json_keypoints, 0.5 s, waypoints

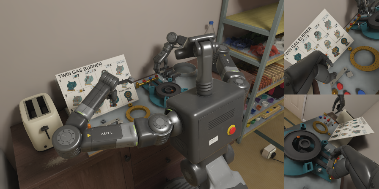R 579 -170 137, -1 0 -100, -3 100 0, 25, tips 15 27 124, 23 67 125, 6 66 125, -10 42 56, -22 42 51. L 420 251 169, 0 0 -100, -97 26 0, 10, tips 15 -29 124, 15 -65 125, 7 -43 74, -10 -40 66, -21 -39 59. Base. Camera -426 557 847, 71 -40 -59, -53 -85 -5
{"right": {"points": [579.5, -170.1, 257.5, 579.4, -192.6, 137.5, 577.9, -147.8, 137.4], "thumb": [15.1, 26.7, 124.2], "index": [23.3, 66.7, 125.0], "middle": [6.4, 66.3, 125.4], "ring": [-10.5, 42.5, 55.9], "little": [-21.9, 41.6, 51.0]}, "left": {"points": [419.8, 250.9, 288.8, 405.7, 254.7, 168.8, 434.9, 246.9, 168.9], "thumb": [14.9, -29.1, 124.4], "index": [15.0, -65.4, 125.4], "middle": [6.6, -43.3, 74.1], "ring": [-9.9, -39.9, 66.1], "little": [-21.5, -38.7, 59.2]}, "base": [0.0, 0.0, 0.000]}

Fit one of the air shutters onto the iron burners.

{"right": {"points": [607.4, -150.7, 206.2, 608.1, -165.4, 86.2, 607.4, -135.3, 86.2], "thumb": [15.3, 40.7, 121.2], "index": [23.3, 60.7, 123.4], "middle": [5.7, 58.2, 122.2], "ring": [-10.7, 42.7, 55.5], "little": [-21.2, 40.7, 51.8]}, "left": {"points": [419.9, 251.3, 288.6, 405.9, 255.0, 168.5, 434.9, 247.2, 168.6], "thumb": [14.8, -29.3, 124.4], "index": [14.9, -65.8, 125.3], "ring": [-10.0, -40.6, 65.3], "little": [-21.3, -39.2, 59.1]}, "base": [-0.1, 0.1, 0.000]}
